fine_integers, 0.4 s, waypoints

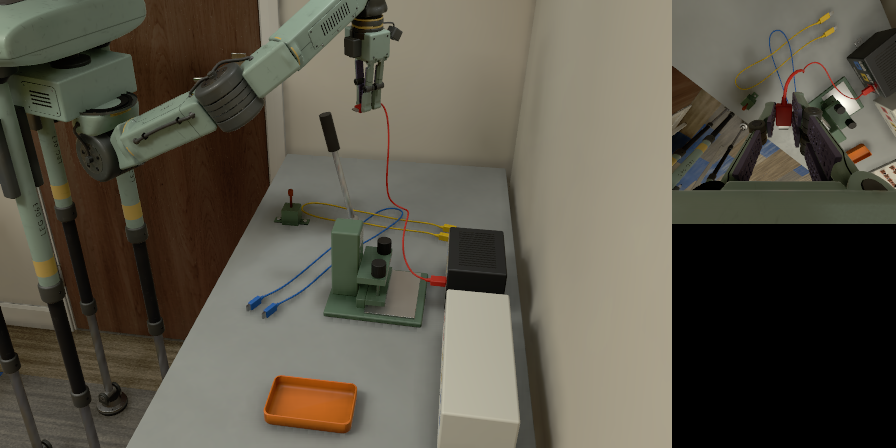R 677 285 324, 0 0 -100, 89 -45 0, 20. Base. Camera 1221 -926 815, -39 76 -51, 89 45 -1
67711,28473,32375,-26708,-16522,-54,1997,0,0,0

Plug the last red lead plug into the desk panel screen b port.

67749,28393,32289,-26761,-16483,-45,42,5212,-6181,933
